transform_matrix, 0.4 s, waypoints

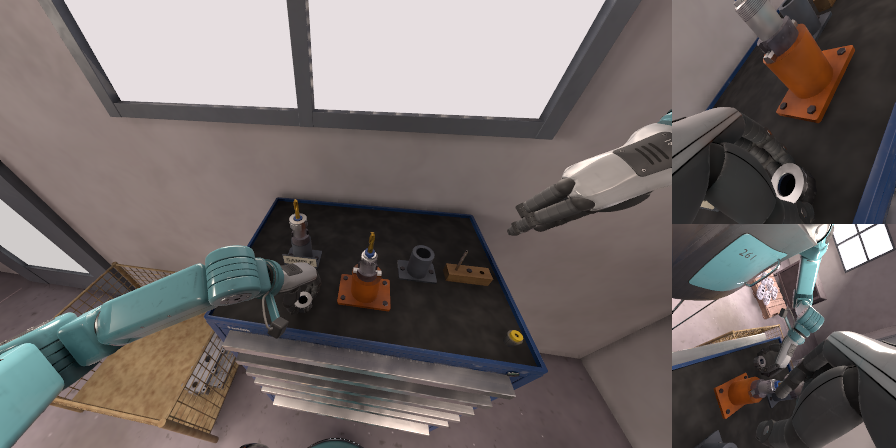R 366 -253 276, 32 15 -94, -28 96 6, 17, tips 15 25 125, 15 69 126, 7 43 74. L 391 86 17, -1 0 -100, -82 58 1, 36, tips 15 -20 124, 21 -71 125, 4 -71 125. Base. Camera 130 3 479, 75 3 -66, 4 -100 0
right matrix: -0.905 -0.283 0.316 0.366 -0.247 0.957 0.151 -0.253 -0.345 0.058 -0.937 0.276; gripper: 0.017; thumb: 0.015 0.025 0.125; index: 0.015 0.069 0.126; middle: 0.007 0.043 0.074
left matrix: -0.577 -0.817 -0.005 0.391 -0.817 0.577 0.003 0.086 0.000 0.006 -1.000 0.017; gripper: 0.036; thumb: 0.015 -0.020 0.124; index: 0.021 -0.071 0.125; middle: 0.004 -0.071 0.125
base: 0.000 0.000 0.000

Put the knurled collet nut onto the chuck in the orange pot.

right matrix: -0.906 -0.283 0.316 0.366 -0.247 0.957 0.149 -0.253 -0.344 0.057 -0.937 0.276; middle: 0.006 0.043 0.073
left matrix: -0.577 -0.817 -0.005 0.391 -0.817 0.577 0.003 0.086 0.000 0.006 -1.000 0.023; gripper: 0.020; thumb: 0.016 -0.034 0.122; index: 0.020 -0.061 0.124; middle: 0.004 -0.065 0.124
